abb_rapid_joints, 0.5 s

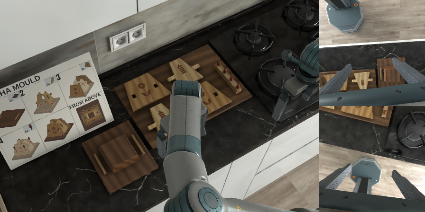R joints 102 23 -79 122 -73 97 -79, 437 -49 243, 0 0 -100, 0 -100 0, 128. L joints -33 132 36 109 122 -76 40, 528 348 279, 0 0 -100, 0 100 0, 128. Torso joints 753. Base. Camera 72 765 1430, 44 -32 -84, -58 -82 1
T_ROB_R: MoveAbsJ [101.7,23.0,-79.3,121.6,-72.8,97.1,-79.4], vmax, fine, tool0;
T_ROB_R: g_MoveTo 128.0;
T_ROB_L: MoveAbsJ [-32.7,132.3,36.4,109.2,121.9,-75.5,39.9], vmax, fine, tool0;
T_ROB_L: g_MoveTo 128.0;
Set_torso [753.0];
Set_base [0.0,0.0,0.0];

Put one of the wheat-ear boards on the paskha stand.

T_ROB_R: MoveAbsJ [101.7,23.0,-79.3,121.6,-72.8,97.1,-79.3], vmax, fine, tool0;
Set_base [73.9,97.1,-2.2];
